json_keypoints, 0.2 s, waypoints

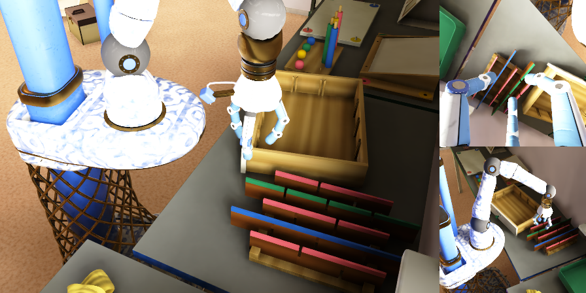R 398 -178 270, -1 0 -100, 6 100 0, 54, tips 0 -40 147, 28 16 147, -28 16 147. Base. Camera 492 -811 791, -19 74 -65, 97 25 0
{"arm": {"points": [398.4, -177.4, 390.3, 395.5, -214.6, 270.3, 399.9, -140.4, 270.2], "thumb": [0.0, -40.4, 146.6], "index": [28.2, 16.2, 146.7], "middle": [-28.2, 16.2, 146.7]}, "base": [0.0, 0.0, 0.000]}

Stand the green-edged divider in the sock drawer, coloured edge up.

{"arm": {"points": [432.3, -165.3, 363.1, 429.5, -197.2, 243.1, 434.6, -133.4, 243.1], "thumb": [0.0, -33.6, 146.7], "index": [24.3, 13.8, 145.8], "middle": [-24.3, 13.8, 145.8]}, "base": [0.2, 0.2, 0.000]}
